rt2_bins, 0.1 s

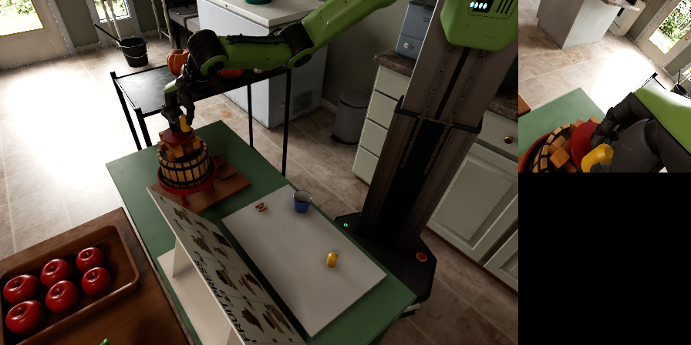R 489 -575 327, -1 0 -100, -10 -99 0, 14, tips 15 32 124, 27 60 124, 5 62 125, -10 43 56. Base. Camera 972 -47 771, -62 -39 -68, -52 86 -2

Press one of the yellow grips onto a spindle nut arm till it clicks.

0 128 128 126 127 127 129 254 128 128 128 128 129 129 128 128 128 128 128 128 128 128 128
